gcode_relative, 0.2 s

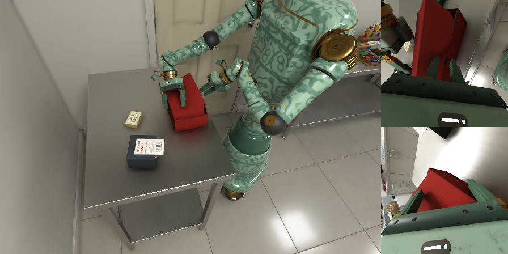R 547 0 89, 7 72 -69, 55 -60 -58, 108. L 388 -34 109, 61 -27 -75, -78 0 -63, 27. Base. Camera 750 699 809, -25 -59 -77, -95 31 7

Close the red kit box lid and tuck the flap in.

T1 G91 G1 X0.0 Y0.0 Z0.0 A0.0 B0.0 C0.0 S107.9
T2 G91 G1 X0.0 Y0.0 Z0.0 A0.0 B0.0 C0.0 S27.3
